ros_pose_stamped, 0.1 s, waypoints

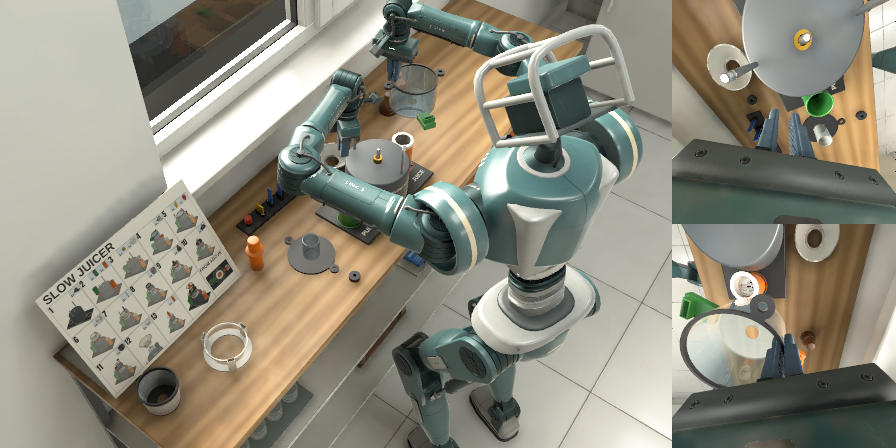R 615 -82 1036, 0 -1 -100, 85 53 -1, 4. L 505 150 983, 2 3 -100, -95 30 -1, 15. Base. Camera -565 865 2271, 53 -34 -78, -55 -84 0
right_pose: {position: {x: 0.6148, y: -0.0820, z: 1.0365}, orientation: {x: -0.487, y: -0.873, z: 0.003, w: 0.001}}
right_gripper: {position: 0.0039}
left_pose: {position: {x: 0.5048, y: 0.1496, z: 0.9830}, orientation: {x: -0.592, y: 0.806, z: 0.009, w: 0.017}}
left_gripper: {position: 0.0155}
base: {forward: 0.0000, left: 0.0000, turn_left: 0.000}

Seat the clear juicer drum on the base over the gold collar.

right_pose: {position: {x: 0.6053, y: -0.0517, z: 1.0643}, orientation: {x: -0.583, y: -0.812, z: 0.001, w: -0.004}}
right_gripper: {position: 0.0000}
left_pose: {position: {x: 0.5158, y: 0.1838, z: 0.9834}, orientation: {x: -0.526, y: 0.850, z: 0.015, w: 0.026}}
base: {forward: -0.0004, left: 0.0000, turn_left: 0.000}
